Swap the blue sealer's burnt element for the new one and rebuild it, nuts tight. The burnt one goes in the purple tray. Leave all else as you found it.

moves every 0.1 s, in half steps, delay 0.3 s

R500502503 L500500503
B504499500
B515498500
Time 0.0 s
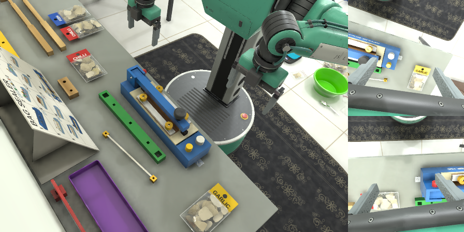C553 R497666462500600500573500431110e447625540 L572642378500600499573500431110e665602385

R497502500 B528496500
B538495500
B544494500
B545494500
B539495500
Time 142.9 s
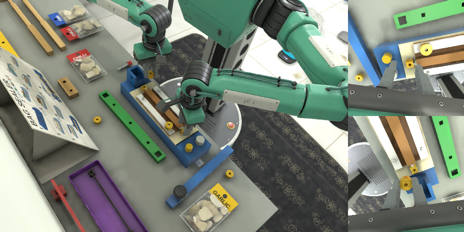C553 R512679424500600501412501453023e442634482 L539681375500600500456500590037e633618360

L574508457500418500500e576508526
L574514457499418499500
L570522459499418499500
R500502503 L568536461500418497500
L557552468500418497500
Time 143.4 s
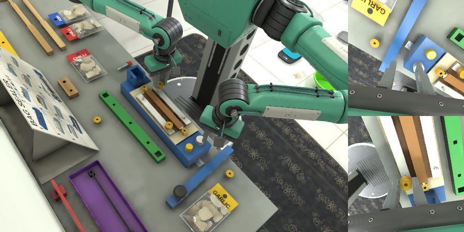C553 R516683421500600500415500448023e444636480 L560682362499600500405499531037e655622367

L543564477499422499500
L524566489499440499500
L508556497499462499500
L501532501500482500500
hold
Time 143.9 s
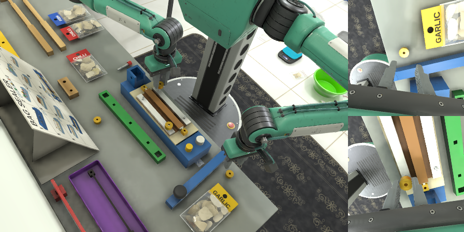C553 R516683421500600500415500448023e444636480 L576695353500600501410500456037e666628372

hold
hold
hold
hold
L497500503
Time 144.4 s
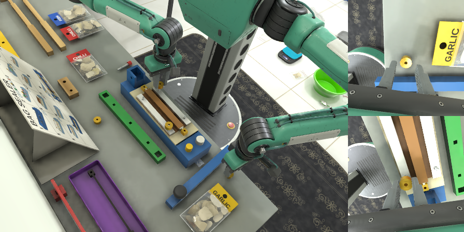C553 R516683421500600500415500448023e444636480 L576700353500600501416500446037e666629372

L497498503
hold
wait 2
R500506503500480500500 L500522503497500500500e494494497
R499512504500464500500 L502542504
R499516504500474500500 L502536504
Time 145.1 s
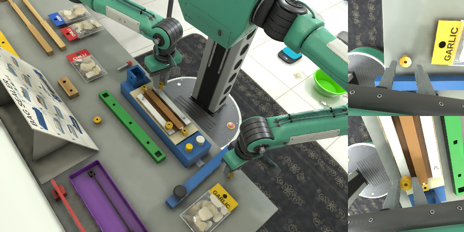C553 R516683421500600500415500448023e444636480 L576700353500600501416500446037e665629372

R500516503 L500522503500500500463
R500518503
R500518503500508500500
R500510503500550500500
R501504501500594500500
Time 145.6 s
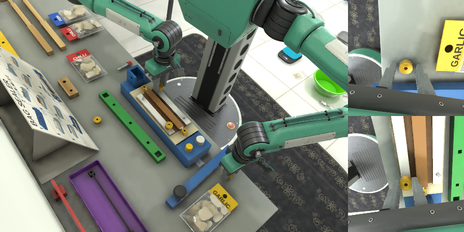C553 R516687421500600500425500434023e444638480 L576707353500600500416500446026e664629371

R500502503499612499500
R500502503499616499500
R500502503500618500500
R500502503500618500500e503500497
R500502503500616500500
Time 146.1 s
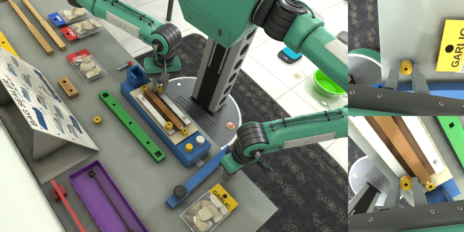C553 R515688421501600500400501498023e444641481 L576707353500600500416500446023e664629371

R500502503500616500500
R500502503500616500500
R500502503500616500500
R500502503500618500500e503502497
R500502503500618500500
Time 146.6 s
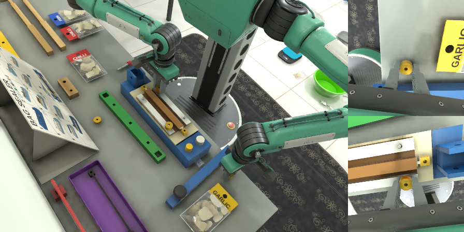C553 R515688421500600500455500589023e444643481 L576707353500600500416500446023e664630371

R500502503500616500500
R500502503500616500500
R500502503500618500500
R500502503500618500500
R500502503500616500500e501504499
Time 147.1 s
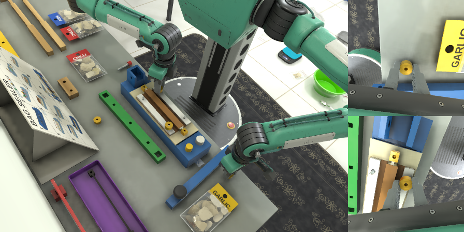C553 R515688421500600500561500579023e445646480 L576707353500600500416500446023e664630371

R500502503500616500500
R502502504500616500500
R502502504500616500500e496476499
R502502504500618500500
R502502504500618500500
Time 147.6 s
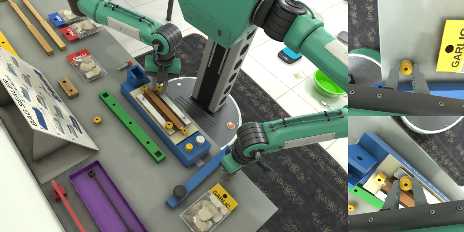C553 R515688421500600500598500480023e446650480 L576707353500600500416500446023e664630371

R502502504500616500500e500504500
R502502504500616500500
R503502503500616500500
R503502503500608500500
R503502503500568500500
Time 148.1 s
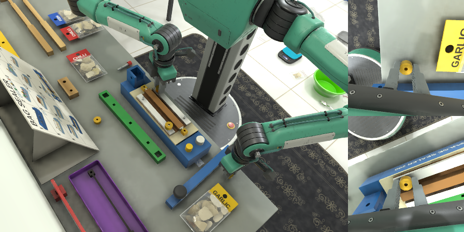C553 R515689421500600501524501403023e445649480 L576707353500600500416500446023e664630371

R503502503500524500500
hold
hold
R500502503500448500513 L500486503
R500502503500400500500 L500474503500492500500
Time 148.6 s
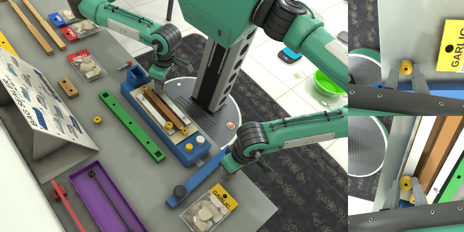C553 R515689421500600501461501408023e446651480 L576707353500600500416500446023e664630371

R500502503500384500500e496476499 L500478503500452500500
R499500501500382500500 L499490501499412499500
R499500501500384500500 L499496501499394499500
R499502504500384500500 L499498501499390499500
R500502503500384500500 L500496503500390500500e497494500
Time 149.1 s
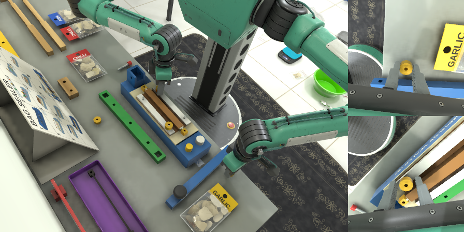C553 R516689421500600501531501405036e445648480 L576703353500600500432500426023e665629372

R500500503500384500500 L500496503500390500500
R500500503500384500500 L500496503500390500500
R500502503500384500500 L500496503501390499500
R499502501500384500500e499480499 L500496503499390499500e499494501
R499502501500384500500 L500496503499390499500
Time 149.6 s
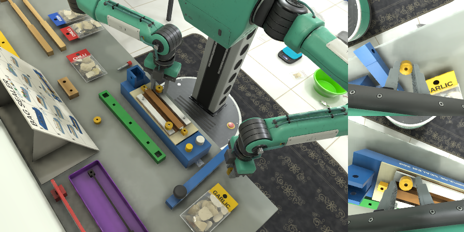C553 R515689421499600500599501486036e445645480 L576702353500600500530500405023e665629372

R500500503500384500500 L500494503500390500500
R500500503500384500500 L500496503500390500500
R500500503500384500500 L500496503499390499500
R500502503500384500500 L500496503499390499500e497492500
R500502503500384500500 L500496503500390500500
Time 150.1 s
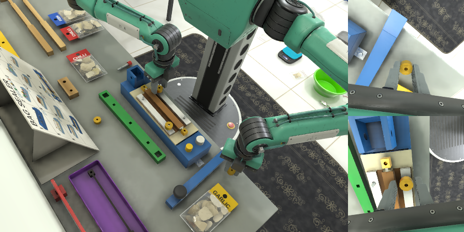C553 R515689421500600500556500583036e444642481 L576701353500600501598500480023e665629372

R500502503500384500500e497482500 L499496501500398500500
R500500503500384500500 L500498500500436500500
R500500503500384500500
R500502503499384499500 L500500503
R500502503499384499500 L500502503499500499500
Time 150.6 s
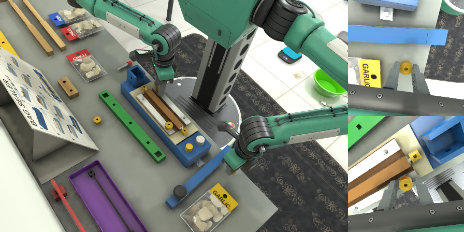C553 R515689421500600500450500587036e444639480 L576700353500600501571500570023e665629372

R500502503500384500500
R499500501500400500464 L500500503
R499500501500482500500e503490497
R500502503500570500500
R499502501499610501500
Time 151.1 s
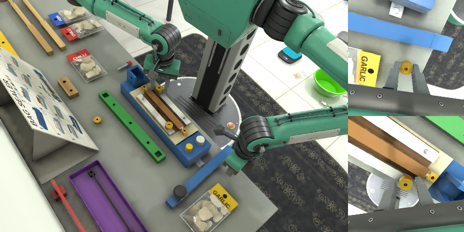C553 R515689421500600500400500495035e444639480 L576700353500600500568500573023e665629372

R499502501499618501500e503500497
R499502501500618500500
R499502501500616500500
R499502501500616500500e500496497
R499502501500618500500 Le500504500
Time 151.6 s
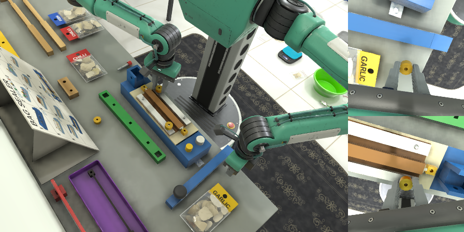C553 R516689421500600500422500563025e444640481 L576700353500600500568500573023e665628372

R499502501499618501500
R499502501499616501500
R499500501500616500500
R497500503500616500500
R499500504500616500500
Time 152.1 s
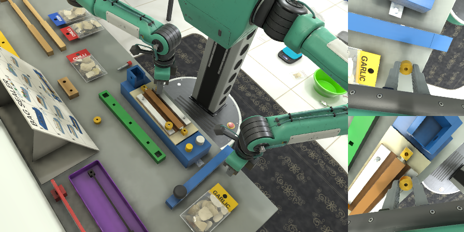C553 R516689421500600500523500597025e444641480 L576700353500600500568500573023e665629372

R499500504500618500500
R500500503500618500500
R500500503500616500500
R500500503500616500500e503502497
R500500503500616500500
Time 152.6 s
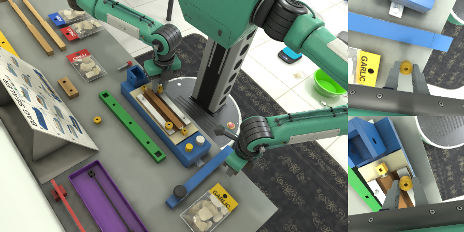C553 R515689421500600500598500522025e444644480 L576700353500600500568500573023e665629372

R500500503500616500500
R500500503500618500500
R500500503500618500500e501504499
R500500503500616500500
R500500503500616500500
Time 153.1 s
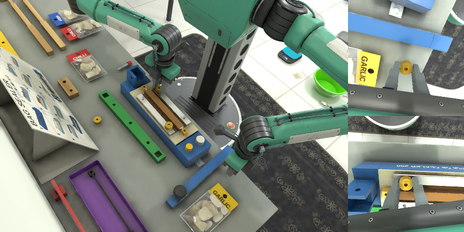C553 R515689421500600500563500422025e445648481 L576700353500600500568500573023e665629372

R500500503500608500500
R500500503500568500500
hold
hold
R501500501500500500500
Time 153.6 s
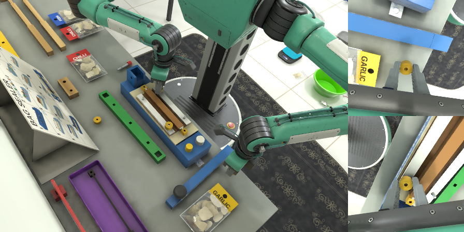C553 R515689421500600500464500407025e446651481 L576700353500600500568500573023e665629372

R500500503500492500512
R500500503500450500500
R500502503500406500500
R500502503500388500500e497476497
R499502501500384500500
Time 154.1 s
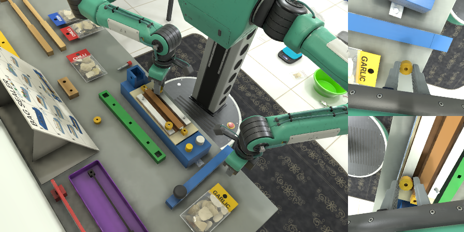C553 R515689421500600500467500405037e446651481 L576700353500600500568500573023e665629372

R499500501500384500500
R500502503500384500500
R500502503500382500500
R500500503500382500500
R500500503500384500500e500480497
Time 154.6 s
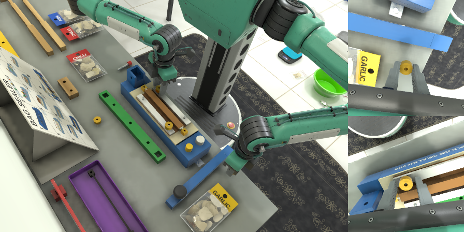C553 R515689421500600500568501426037e445647480 L576700353500600500568500573023e665629372

R500502503500384500500
R500502503500384500500
R500500503500384500500
R499500501500384500500
R499502501500382500500e500484497
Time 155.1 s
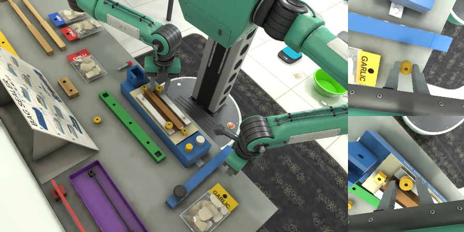C553 R515689421500600500596500529037e444644481 L576700353500600500568500573023e665628372

R500502503500382500500
R500500503500384500500
R500500503500384500500
R500502503500384500500e497484500
R500502503499384499500
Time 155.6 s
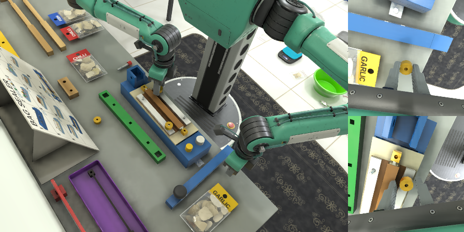C553 R515689421500600500504500600037e444641481 L576700353500600500568500573023e665628372

R500500503499384499500
R500500503500384500500
R500502503499384501500
R500502503500382500500e499484499
R500500503500398500464 Le499498499
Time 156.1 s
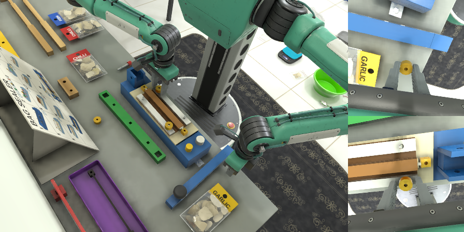C553 R515689421500600500412500548037e444639481 L576700353500600500568500573023e665629372

R500500503500482500500
R500500503499572499500
R499502501499610499500
R499502501500618500500
R499502501500618500500
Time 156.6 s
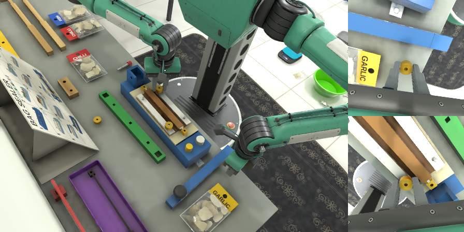C553 R516689421500600500400500501025e444637481 L576700353500600500568500573023e665629372

R499502501500616500500
R499502501500616500500
R499502501500618500500e503500497
R499502501500618500500
R497502503500616500500
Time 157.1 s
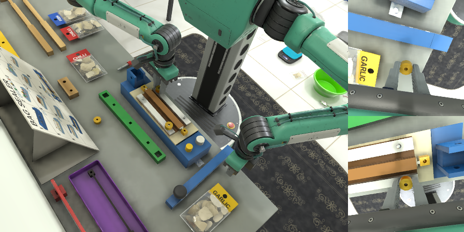C553 R516689421500600500467500594024e444641481 L576700353500600500568500573023e665629372

R497502503500616500500
R497502503500616500500e503500497
R497502503500618500500
R497502503501618501500
R497502503501616501500
